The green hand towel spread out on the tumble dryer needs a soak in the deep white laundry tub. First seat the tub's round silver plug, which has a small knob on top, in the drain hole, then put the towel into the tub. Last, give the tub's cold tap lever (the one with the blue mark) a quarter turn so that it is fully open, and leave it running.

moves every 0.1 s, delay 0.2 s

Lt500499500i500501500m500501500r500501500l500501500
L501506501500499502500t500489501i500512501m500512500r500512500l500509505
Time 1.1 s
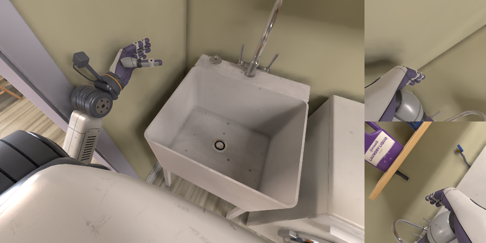C556 R594535309467517593593521530096t515488623i521606624m504606625r487607622l472604602e632581223 L477578361591494541541497409096t515512623i521394624m504394625r487393622l472396602e418630258

L504514502499499506500t500488501i500514501r500512500l500508504
L507524503499498512500t500486501i500513500m500512500r500512500
L509531503498496517500t500487500i500512500m500512500r500512500l501511503
L508534502497495519500t500488500i500512500m500512500r500512500l500513502
L507531501497496519500t500488500i500512500m500512500r500512500l500512501
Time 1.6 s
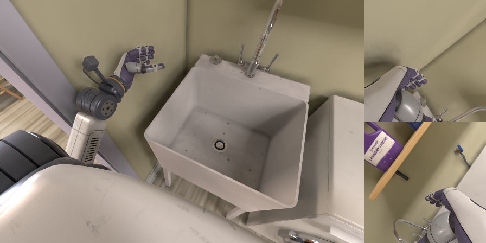C556 R594535309467517593593521530096t515488623i521606624m504606625r487607622l472604602e633581223 L479585362590505543543501410073t515497625i521411625m504408625r488408622l473407608e419631257

L505526499496496519500t500489500i500510500m500512500r500512500
L503522497495496519500t500491500i500505500m500505500r500505500
L501518496494496519500t500498500i500503500m500505500r500505500l500502499
L500514497493496519500i500501500m500501500l500504499
L500512498492496516500t500492498i500506499m500504499e500500519
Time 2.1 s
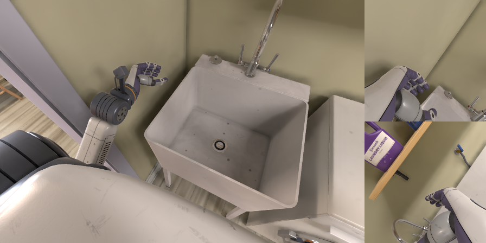C556 R594535309467517593593521530096t515488623i521606624m504606625r487607622l472604602e633581223 L481601362579538548548510413040t515480625i521426625m504424625r488424622l473422610e423632256

L500510500492497513500t500499500i500501500m500501500e500499520
L500509502493498510500t501489498i500505499m500504499e501499519
L500507503494498507500t500502500i500498500m500500501
L500505502496499504500
L501502501t499505501i500497501m500499500
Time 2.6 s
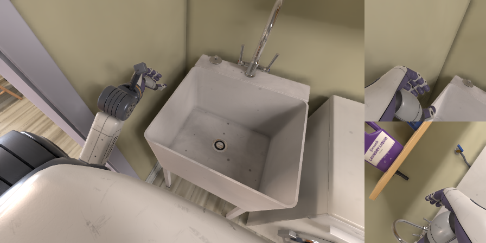C556 R594535309467517593593521530096t515488623i521606624m504606625r487607622l472604602e633581223 L481607362564561546551511414029t516474623i521431625m504429625r488427622l473425609e424633264

hold
hold
hold
B500498496
B500493484
B500485469
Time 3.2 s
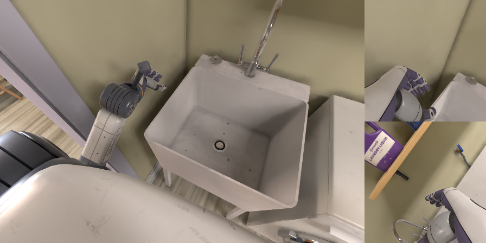C556 R594535309467517593593521530096t515488623i521606624m504606625r487607622l472604602e633581223 L481608362563564545551510414036t515478624i521428626m504428625r488427622l473425609e424633266

B500478453
B501472441
B503467432
B505465427
B506465427
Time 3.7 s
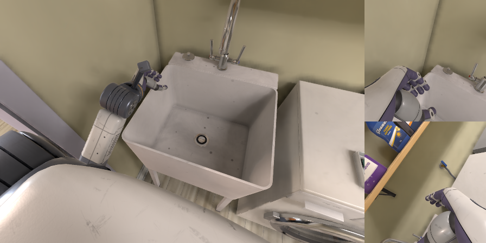C556 R594535309467517593593521530096t515488623i521606624m504606625r487607622l472604602e631581227 L481608362563564545551510414036t515478624i521428626m504428625r488427622l473425609e421633265

B507467429
B509471436
B509476444
B507482458
B505488473
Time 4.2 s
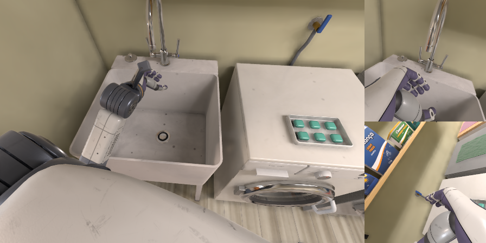C556 R594535309467516593593521530096t515488623i521606624m504606625r487607622l472604602e630581226 L481608362563564545551510414036t515478624i521428626m504428625r488427622l473425609e421633266

B502495489
hold
hold
hold
hold
